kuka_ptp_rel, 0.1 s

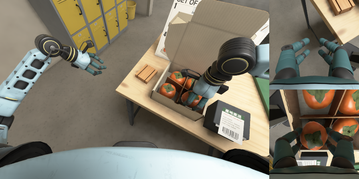R joints -48 110 49 139 99 -80 93, 326 -230 80, -1 0 -100, 87 -49 0, 56, tips 19 -37 131, 19 35 131, -19 35 131, -19 -38 131. L joints 28 53 -23 112 -101 76 -116, 499 189 64, 30 -54 -79, -87 -49 0, 23, tips 19 20 131, 19 -19 131, -19 -20 131, -19 20 131. Torso joints 599. Base. Camera 121 2 483, 51 2 -86, 3 -100 0

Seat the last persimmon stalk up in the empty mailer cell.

R: PTP_REL {A1 -0.11, A2 0.21, A3 -0.13, A4 -1.11, A5 0.09, A6 0.11, A7 -0.97}
R: GRIP(41.5)
L: GRIP(23.6)
